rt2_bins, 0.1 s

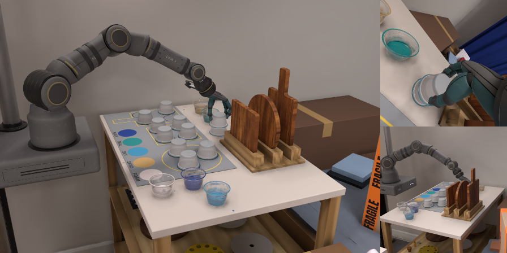R 665 139 68, 1 -6 -100, 100 6 0, 53, tips 13 6 105, 20 72 106, 6 71 106. Base. Camera 53 -1148 616, 33 86 -38, 93 -36 0

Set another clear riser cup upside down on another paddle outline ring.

0 120 141 136 128 128 126 136 128 128 128 128 128 128 128 128 128 128 128 128
